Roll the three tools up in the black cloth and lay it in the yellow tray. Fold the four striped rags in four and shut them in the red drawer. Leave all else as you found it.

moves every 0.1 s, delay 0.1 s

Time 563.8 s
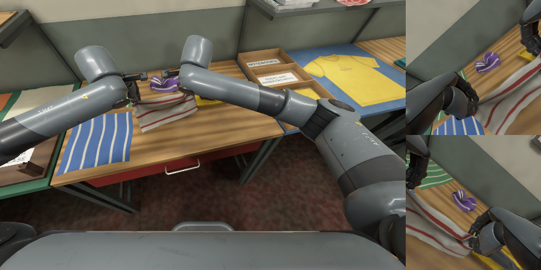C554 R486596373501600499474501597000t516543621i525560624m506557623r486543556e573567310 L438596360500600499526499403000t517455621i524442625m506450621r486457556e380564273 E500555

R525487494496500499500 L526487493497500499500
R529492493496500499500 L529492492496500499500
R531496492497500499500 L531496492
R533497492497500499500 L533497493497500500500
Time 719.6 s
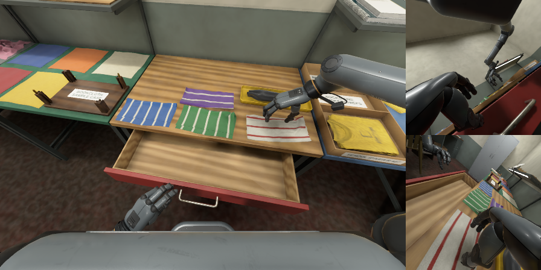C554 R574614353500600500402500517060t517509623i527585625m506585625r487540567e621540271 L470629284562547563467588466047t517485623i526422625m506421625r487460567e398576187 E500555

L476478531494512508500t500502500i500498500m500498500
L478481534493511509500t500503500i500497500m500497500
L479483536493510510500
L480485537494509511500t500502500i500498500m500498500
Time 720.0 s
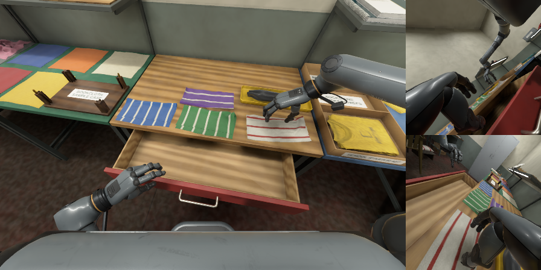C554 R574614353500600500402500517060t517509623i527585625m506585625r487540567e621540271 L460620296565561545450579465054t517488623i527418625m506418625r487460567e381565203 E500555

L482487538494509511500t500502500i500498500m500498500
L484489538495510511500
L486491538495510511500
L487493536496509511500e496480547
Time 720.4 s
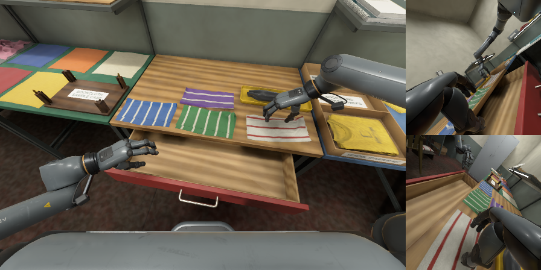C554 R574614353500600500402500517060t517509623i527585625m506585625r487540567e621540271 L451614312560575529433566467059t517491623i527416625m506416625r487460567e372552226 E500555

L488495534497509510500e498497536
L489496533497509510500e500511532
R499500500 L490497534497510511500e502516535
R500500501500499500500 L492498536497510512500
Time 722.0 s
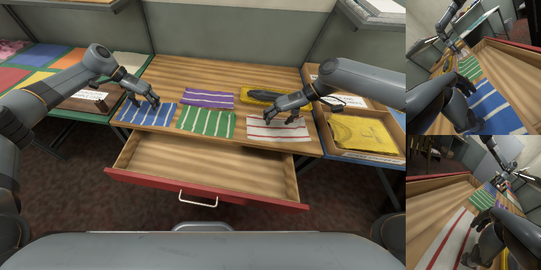C554 R576618353499600500400499510060t517509623i527585625m506585625r487540567e620543273 L438616373504600499401505515059t517491623i527415625m506415625r487460567e397559297 E500555

R501507500500499501500 L500514505501501501500
R501504500501499501500 L500508502
hold
hold
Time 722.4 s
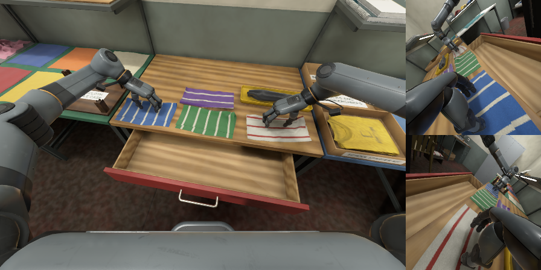C554 R576622353498600500400498507060t517509623i527585625m506585625r487540567e620545273 L438622376503600499402503517059t517491623i527415625m506415625r487460567e402562301 E500555

R501500499 L500500500
hold
R500501500 L500502500
R500504500 L500504500
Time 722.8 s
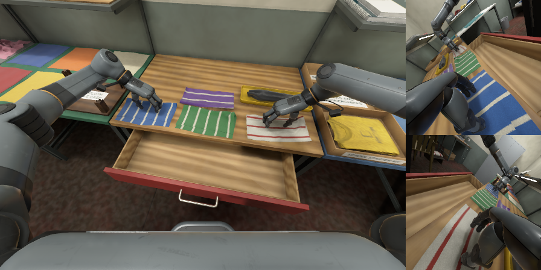C554 R576622352498600501400498507060t517509623i527585625m506585625r487540567e620545273 L438623376502600500402503517059t517491623i527415625m506415625r487460567e402562301 E500555

R500506500 L499506501
R500506500 L498506501
R500506500 L499506500
R500506500 L500506500
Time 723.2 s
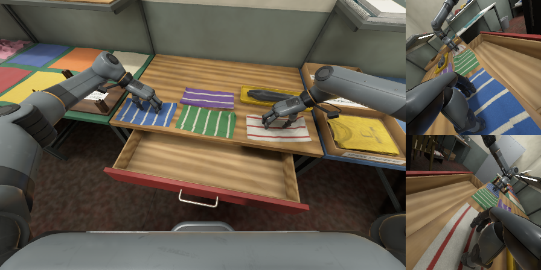C554 R576625352498600500400498507060t517509623i527585625m506585625r487540567e620546274 L438625376503600500401503517059t517491623i527415625m506415625r487460567e403563301 E500555

R500505500 L499505500
hold
R501505500
hold
Rt500502501m500499500 Lt501499501
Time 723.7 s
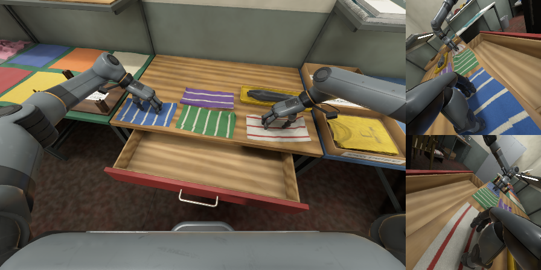C554 R576625353499600501400498507059t517509623i527585625m506585625r487540567e620547275 L438626377502600500401502517059t516491623i527415625m506415624r487460567e403563302 E500555

R500505500t500503501i500499500 L500505501i500501500m500501500
R499505500499500501500t500507500i500497500m500497500r500500498 L501505501t501499500i500500499
R498505500t501513499i500494500m500494499r500500497 L502505500
Rt502521497i499491499m500491498r500500497 L502505500t501490499i500503500m500504499r500500498
R497505500t502522497i499491499m500491498r500500497 Lt501481499i499508501m500508499r500500497
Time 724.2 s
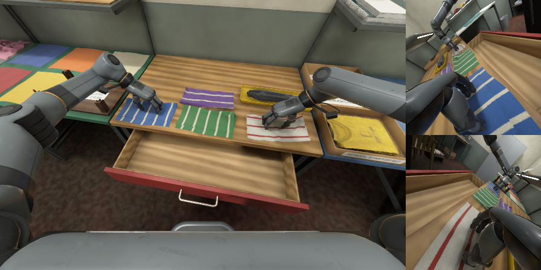C554 R576625353499600501400499507049t516514623i527580625m506580624r487540564e620547275 L438625377502600500401502517059t517492623i527416624m506416624r487460567e403563302 E500555

R497504500t501514498i499493499m500493499r500500497 L502504500t501477498i499510500m500510499r500500497
Rt500504500i500497500m500497501r500500499 L503504499t501480497i499510499m500509499r500500497
R499503501t500495501i500499500m500500501r500500502 L503504499t501489498i499508499m500507499r500500497
R498503501t499487502i500503500m500505501r500500504 Lt500497500i500505500m500503500r500500499
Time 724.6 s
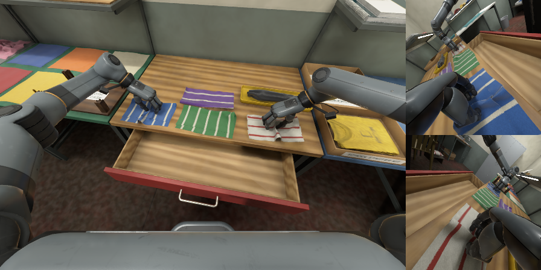C554 R575625353498600500400498507026t518531621i526574624m506572623r487540562e620547275 L439626376502600500401502517026t517469621i526426624m506428623r487460563e403563302 E500555

R498503500t499490502i500500501m500502501r500500504 L501503500t500505501i500502500m500500501r500500502
R499503500t499487502i500502501m500502501 L501503500t499512502i500497500m500496501r500500504
R500504500i500499501m500499501 L502503500t499510502i500499500m500498501r500500504
R499504500t499490502 L502503500t499512502i500497501m500498501r500500503
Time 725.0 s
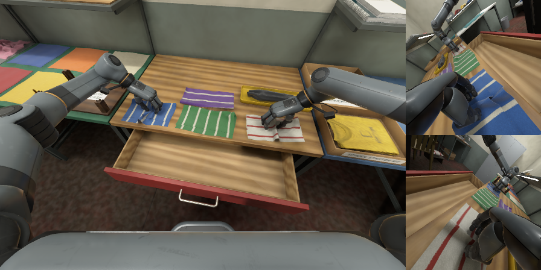C554 R574625353498600500400498507036t517523623i526575625m506575624r487540566e620547275 L440626376503600500402503517029t517473622i526427624m506427624r487460565e403564302 E500555

Rt499493502 Li500500501m500501501
R499505501t500501500i500497499m500498499 L501504501m500501500
R499505501t501508499i500495499m500496499r500500498
Rt501515497i499492498m500493498r500500497 L501504500t500498500i500502499m500502499
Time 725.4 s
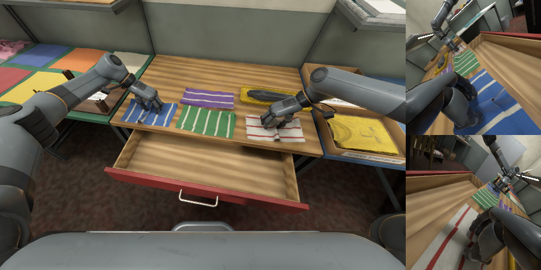C554 R573625353499600500400498507036t517520624i526572625m506573624r487540566e619547275 L441625377503600500401502517036t517479623i526427625m506427625r487460567e403563302 E500555

R498505500t501520495i499491498m500492497r500500497 L501504500t501490499i500505499m500505499r500500498
R497504500t500500501i500500501m500500501r500500502 L500504500499500499500t501482496i499508498m500508498r500500497
Rt500500501i500499501m500499501r500500501 Lt502481496i499508499m500508498r500500497
Rt500500501i500499501m500498501r500500497 Lt501489498r500500497
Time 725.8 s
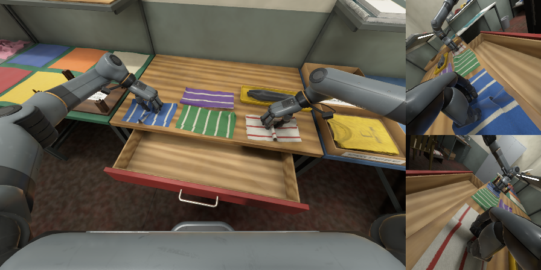C554 R573625353498600500400498507017t518533622i525565624m506568623r487540565e619547275 L441626376503600499401503517018t517468621i525433623m506434623r487460565e403563301 E500555

Rt500501500r500500497 L501503500t500499500i500502500m500501500r500500497
Rt500499501r500500497 Lt499504501m500500501r500500497
Rt500498501r500501498 Lt499505502i500500501m500499502r500500497
Rt499497501 Lt499506502i500499501m500498501r500499498
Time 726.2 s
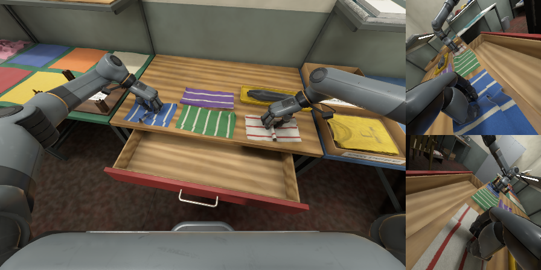C554 R573625353498600500400498507015t518533622i525564624m506565624r487540562e619547275 L441626376503600499401503517012t517464621i525436623m506437623r487460561e403564302 E500555

Rm500500501r500501500 L500503501t500504502m500499501
Rr500500501 L500503501i500500501r500499501
Rr500500502 Lr500500502
Rt500496501r500499502 Lt500503501r500500502
R500504501500500501500i500501500m500501500r500499502 L500504500500500500500t500504501i500498500m500499500r500500502
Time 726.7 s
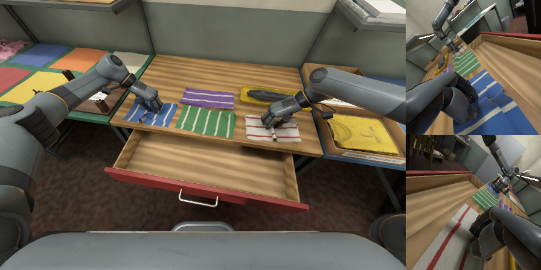C554 R573625353498600500400498507015t517533622i525564624m506565624r487541562e619547275 L441626376503600499402503517014t517467622i525436625m506436624r487459561e404564302 E500555

R499504501t500495501i500502500r500499503 L501504500500500499500t499505501m500498500r500501504
R499504500500500502500t499494501i500503500m500502500r500500504 Lt499506501i500497500r500501505
R498504500t499496501m500501500 L501504500499501499500t500504501i500499500m500500501
R499504500499500502500 L501504500499500498500t500504501
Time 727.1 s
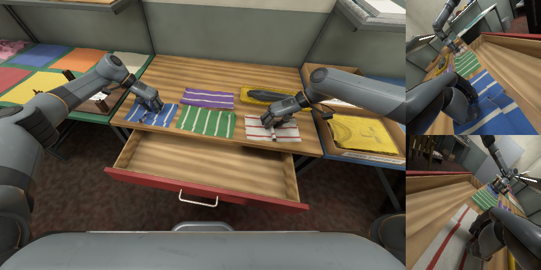C554 R572625353496600501400496507019t517531623i525566624m506566624r487540566e619547275 L442626376505600500402505517018t517469623i525434624m506434624r487460566e403564302 E500555

R499504500t500502500i500498500m500497499r500500499 L501504501t500501501i500501500
R499505501t499499501i500500501m500499500r500499500 L501505500500500499500t500499500m500502499
R498505501500500502500t500502501i500497501m500496501r500500501 L502505500t500491498i500504499m500505498r500500498
Ri500496500r500500501 L501505500499501499500t501483495i499508498m500508497r500500497
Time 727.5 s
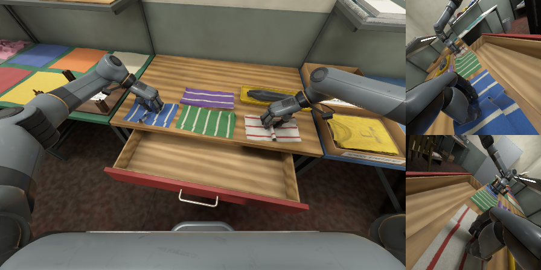C554 R572625353495600501400495507019t517530623i525566625m506565624r487540566e619548275 L442625376506600500402506517018t517469623i525435624m506436624r487460566e403564302 E500555

R499505500t500503499i500497499m500498499r500500499e499498502 Lt502483495i499508498m500508497r500500497
R498506500t500510497i500494498m500496497r500500497 L501503500499500499500i499507498r500500497
Rt500504500i500496500m500495500r500501500 Lt501492497m500504499r500500497
R498504500t500500501m500497501r500500501 Lt501492497i500506498m500504499r500500497
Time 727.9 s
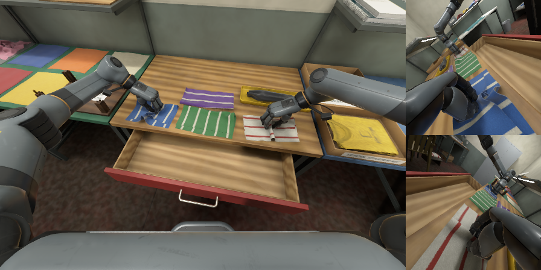C554 R571626353494600501400494507007t517536622i525560624m506560623r487540565e619547275 L443626376508600499402508517000t517457620i525441623m506443622r487460562e404565302 E500555

Rt500499502i500498501m500497501 Lr500500497
Rt500501501i500496500m500496500 Lm500504499
Rt500502501i500495500m500495500 Lt501491497i499506499r500499498
Rt500504500i499494500m500495500 Lr500499498
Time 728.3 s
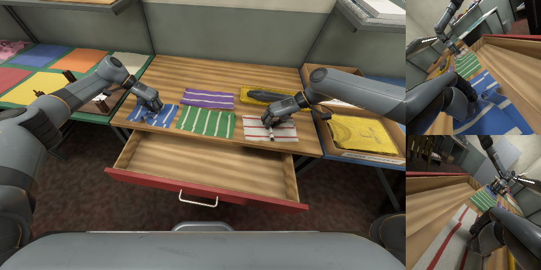C554 R571625353494600501400494507003t517537623i524557625m506555624r487540567e619547276 L443626376508600499402508517000t517457620i525441623m506444622r487460559e404565302 E500555

Rt500504500i499494500m500495500 Li499507498m500505498
Rt499500500i499493499m500494500 Lt502490497i499508498r500499499
Rt500504499i500495499m500498499 Lt502490496
R501506499499500501500t501513496i499491497m500494497r500500498 L501503501m500506498r500499499
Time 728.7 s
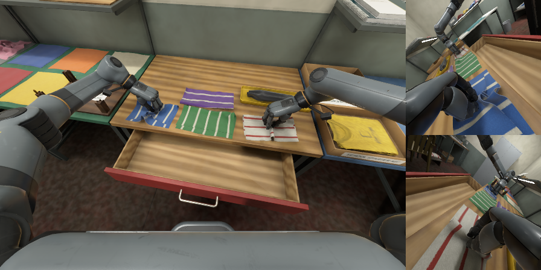C554 R571625353494600501400493507000t517536624i524553626m506552626r487540567e619547276 L443626376508600499402508517000t517457621i525442624m506444623r487458557e404565302 E500555

Rt502521493i499488496m500491495r500500497 L501504501500500500500t502489496i499508497
Rt502524491i499487495m500489494r500500497
Rr500500497 Li499508497m500506497
Rt503524491i499487495r500500497 Lt502488495
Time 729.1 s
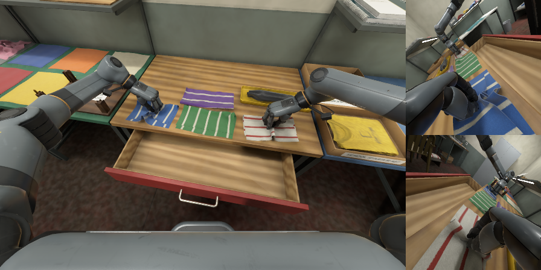C554 R571625353493600501401493507000t517537624i524552625m506551625r487540564e619548276 L443626376508600499402508517000t517457621i525442624m506445623r486458556e404565302 E500555

Rr500500497 Li499509497
Rr500500497
hold
Rr500501497
Lm500507497
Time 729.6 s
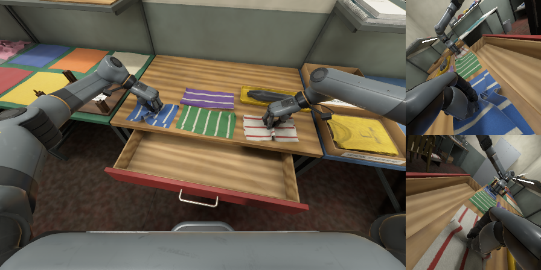C554 R571625353493600501401493507000t517537624i524552625m506551625r487540559e619548276 L443626376508600499402508517000t517457621i524442624m506445623r486458556e404565302 E500555

hold
Rr500501499
hold
R501505500r500501499 L500502501
R501503500 L500501501
R502500500r500501500 L499498501
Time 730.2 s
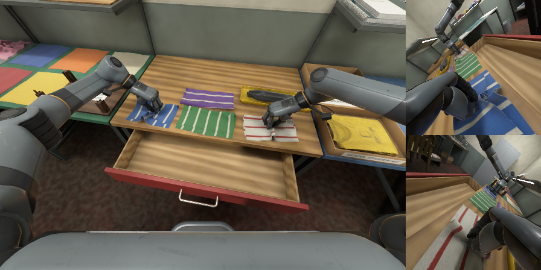C554 R571625353493600501401493507000t517537624i524552625m506551625r487542557e619548276 L443626376508600499402508517000t517457621i524442624m506445623r486458556e404565302 E500555

R502497499 L498495501500500501500
R502493499 L498492500
R501490500 L498490499500500501500
R500488500501500499500 L497489500500500501500
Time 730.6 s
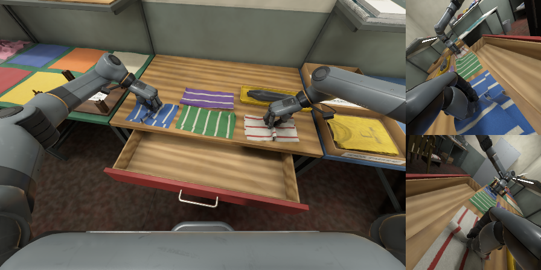C554 R571624352493600500401493507000t517537624i524552625m506551625r486543556e619547274 L442624376507600499402507517000t517457621i524442624m506446623r486458556e403564301 E500555

R500488500 L498488500500500501500
R501487500500499499500 L498487500500500501500
R501486500499500498500 L498486500500500502500
R501486500 L498486500
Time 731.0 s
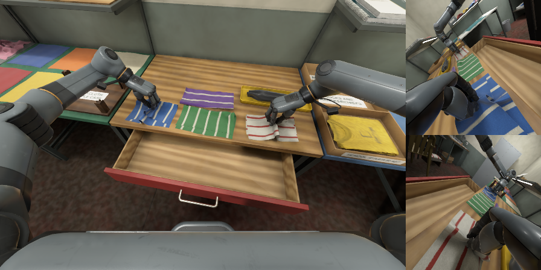C554 R572618353494600501400494507000t517537624i524552625m506550625r486543556e620544273 L441619376506600499402506517000t517457621i524442624m506446623r486458556e402561301 E500555

R501487500500500499500 L499487500
R500490499 L499490500500500501500
R500493499 L500493500
R501497500500500499500
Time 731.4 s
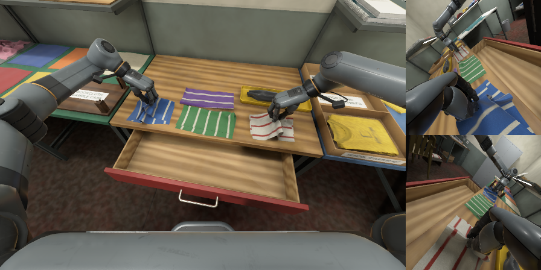C554 R572613353496600500400496507000t517537624i524552625m506550625r486543556e620542273 L440613376504600499402504517000t517457621i524442624m506446623r486458556e401558301 E500555

L500499500
L501500500
hold
hold
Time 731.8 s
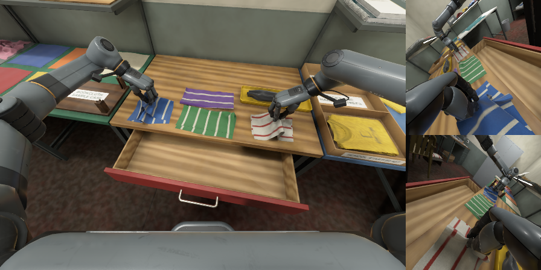C554 R572612353497600500400497507000t517537624i524551625m506550625r486543556e620542272 L440613376503600499402504517000t517457621i524442624m506446623r486458556e401558301 E500555

hold
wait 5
R500497499 L499497500501500500500
R500494499 L499494500
R501490499500501499500 L499490499500500501500
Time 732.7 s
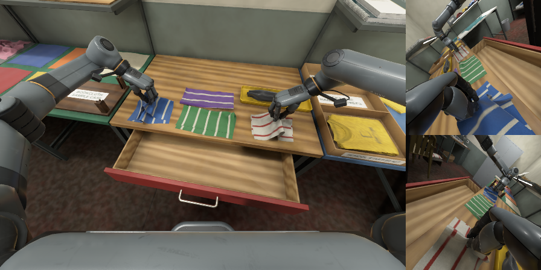C554 R572611352497600500400497507000t517537624i524551625m506550625r486543556e620542272 L440612376503600500402503517000t517457621i524442624m506446623r486458556e400558300 E500555

R501488499 L499487499
R501486500500501499500 L499486499500500501500
R500485500500501499500 L499486499500500501500
R500485499500501499500 L499486500500500501500
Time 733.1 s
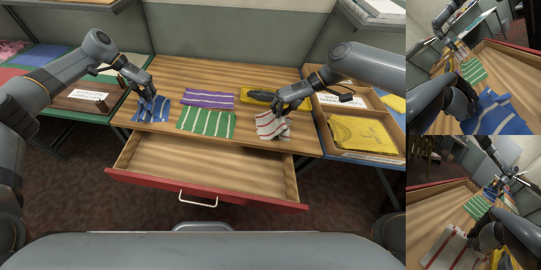C554 R573605352498600500400498509000t517537624i524551625m506550625r486543556e621539271 L440606376502600499402502517000t517457621i524442624m506446623r486458556e399554300 E500555

R501487499499501499500 L500486500500500501500
R501490500499501499500 L500489499500500501500
R500493500500501499500 L499493499500500501500
L499497500
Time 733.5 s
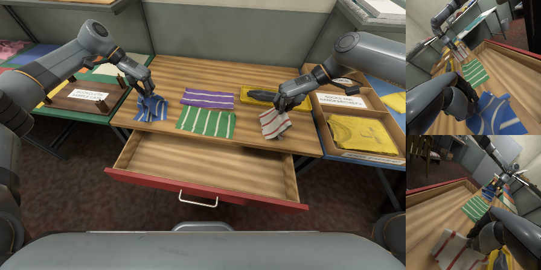C554 R573601352500600500401500510000t517537624i524551625m506550625r486543556e621538270 L440601376500600500402500517000t517457621i524442624m506446623r486458556e399552300 E500555

hold
hold
hold
hold
hold
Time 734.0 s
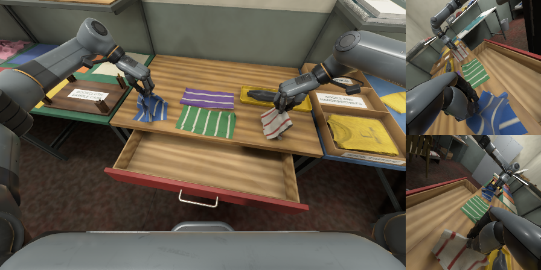C554 R573600352500600500401500511000t517537624i524551625m506550625r486543556e621537270 L440601376500600500402500517000t517457621i524442624m506446623r486458556e399552300 E500555

hold
hold
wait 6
R500497498
R500494495
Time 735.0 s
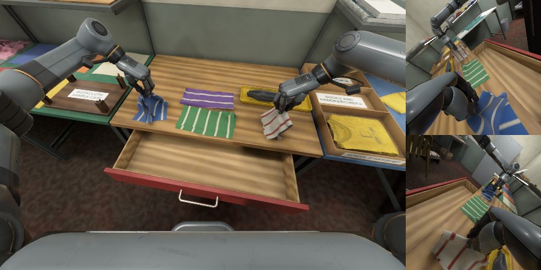C554 R573600352500600500401500511000t517537624i524551625m506550625r486543556e621537270 L440601376500600500402500517000t517457621i524442624m506446623r486458556e399552300 E500555

R500490492
R500488488500501500500
R500490484
R500493481500502500500
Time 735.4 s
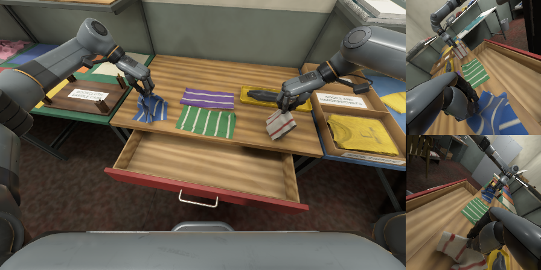C554 R573596348500600500401500511000t517537624i524551625m506550625r486543556e622534266 L440601376500600500402500517000t517457621i524442624m506446623r486458556e399552300 E500555

R500497478
R500499477500501500500
R499500476499502500500
R500500474
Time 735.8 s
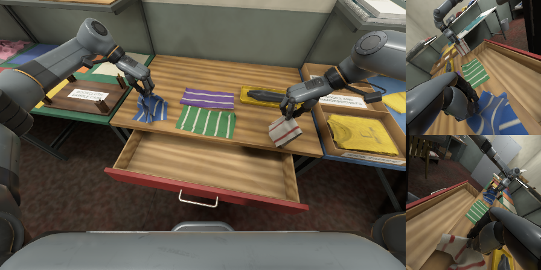C554 R573595338500600500401500514000t517537624i524551625m506550625r486543556e623529257 L440601376500600499402500517000t517457621i524442624m506446623r486458556e399552300 E500555

R500500473500501501500
R500500473500501501500
R501501473500502500500
R501501473
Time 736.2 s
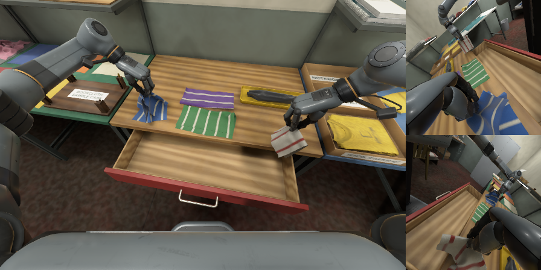C554 R573595327500600500401500516000t517537624i524551625m506550625r486543556e623523247 L440601376500600499402500517000t517457621i524442624m506446623r486458556e399552300 E500555

R500501474499501500500
R500503475e495492479
R501507477
R501511480
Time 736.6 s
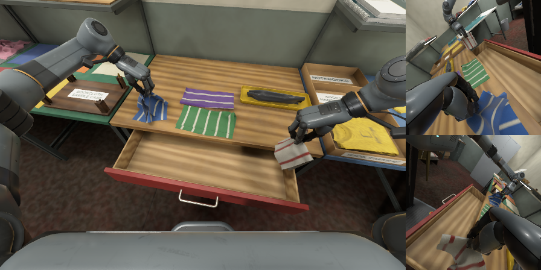C554 R573596315500600500402500518000t517537624i524551625m506550625r486543556e620517236 L440601376500600499402500517000t517457621i524442624m506446623r486458556e399552300 E500555

R501516482
R500518485
R500520489
R501522494
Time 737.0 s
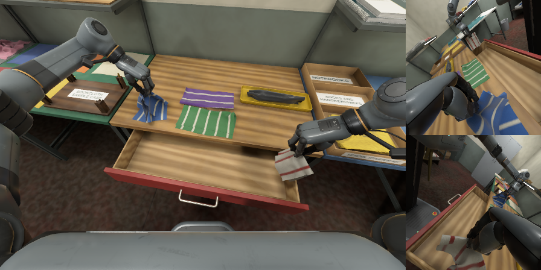C554 R573603308500600500402500518000t517537624i524551625m506550625r486543556e618515232 L440601376500600500402500517000t517457621i524442624m506446623r486458556e399552300 E500555

R501523497500500499500
R500522498
R500521499500500498500
R500521499
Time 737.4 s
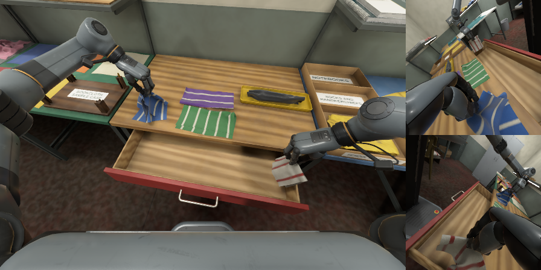C554 R573614307502600499402502518000t517537624i524551625m506550625r486543556e620517236 L440601376500600500402500517000t517457621i524442624m506446623r486458556e399552300 E500555

R500520499500500498500
R500519500500500498500
R500515500500500498500
R500510500
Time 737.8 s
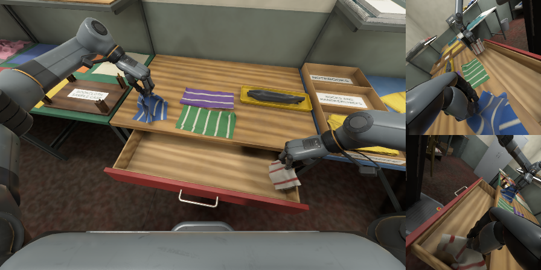C554 R574622306504600499402504517000t517537624i524551625m506550625r486543556e621520240 L440601376500600500402500517000t517457621i524442624m506446623r486458556e399552300 E500555

R499505499500500499500
hold
R500499500
hold
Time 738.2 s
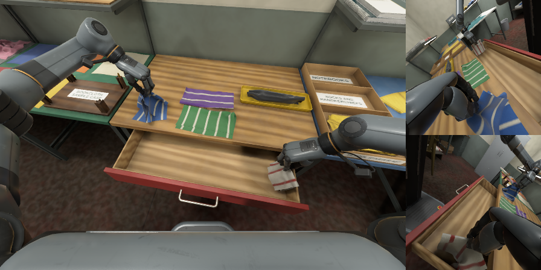C554 R574624306505600499402505517000t517537624i524551625m506550625r486543556e622521241 L440601376500600500402500517000t517457621i524442624m506446623r486458556e399552300 E500555

hold
hold
hold
R501499500
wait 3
